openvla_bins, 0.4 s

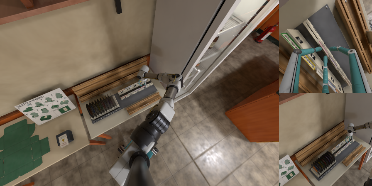R 47 -88 1353, 0 47 88, -56 73 -39, 33, tips 0 -23 200, 20 12 200, -20 11 200. Base. Head -49 64. Camera 1269, 0 -43 -90

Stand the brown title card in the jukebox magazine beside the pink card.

136 188 92 132 125 124 48 128 128 128 128 128 128 128 128 128 128 128 128 128 128
